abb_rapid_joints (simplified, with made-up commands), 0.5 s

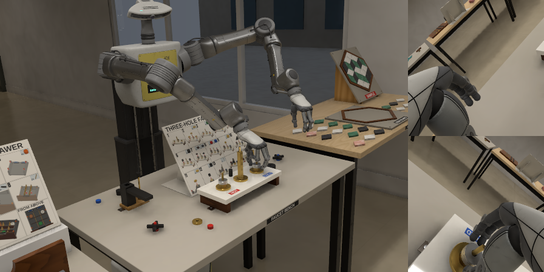R joints 90 22 -115 96 40 -56 116, 658 64 94, 0 0 -100, 100 10 0, 41, tips 14 22 134, 26 79 135, 7 80 136, -11 43 71. L joints 93 80 -129 110 32 -17 81, 641 384 172, 0 0 -100, -97 26 0, 61, tips 12 -12 134, 25 -90 135, 7 -90 135, -11 -43 71. Torso joints 805. Base. Camera 1692 -1121 717, -72 63 -30, 67 74 -6
T_ROB_R: MoveAbsJ [90.2,22.5,-114.6,95.8,40.1,-56.0,115.7], v10, fine, tool0;
T_ROB_R: g_MoveTo 41.0;
T_ROB_R: Set_thumb [13.9,22.0,133.9];
T_ROB_R: Set_index [25.6,78.7,135.0];
T_ROB_R: Set_middle [7.3,79.8,135.6];
T_ROB_R: Set_ring [-10.9,43.4,71.1];
T_ROB_L: MoveAbsJ [92.7,79.7,-129.4,109.6,31.7,-17.1,80.8], v10, fine, tool0;
T_ROB_L: g_MoveTo 61.1;
T_ROB_L: Set_thumb [12.3,-12.4,133.8];
T_ROB_L: Set_index [25.4,-89.8,135.1];
T_ROB_L: Set_middle [6.7,-89.6,135.4];
T_ROB_L: Set_ring [-10.7,-43.2,71.4];
Set_torso [805.5];
Set_base [0.0,0.0,0.0];

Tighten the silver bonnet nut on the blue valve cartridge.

T_ROB_R: MoveAbsJ [90.2,22.4,-114.6,95.6,40.2,-55.9,115.6], v10, fine, tool0;
T_ROB_R: g_MoveTo 31.8;
T_ROB_R: Set_thumb [14.3,23.2,134.0];
T_ROB_R: Set_index [25.6,71.8,135.0];
T_ROB_R: Set_middle [7.3,70.4,135.0];
T_ROB_R: Set_ring [-11.0,43.7,70.7];
T_ROB_L: g_MoveTo 61.2;
T_ROB_L: Set_thumb [12.3,-12.2,133.8];
T_ROB_L: Set_index [25.4,-89.0,135.4];
T_ROB_L: Set_middle [6.6,-89.1,135.7];
T_ROB_L: Set_ring [-10.7,-43.0,71.8];
Set_base [0.0,-0.1,0.0];
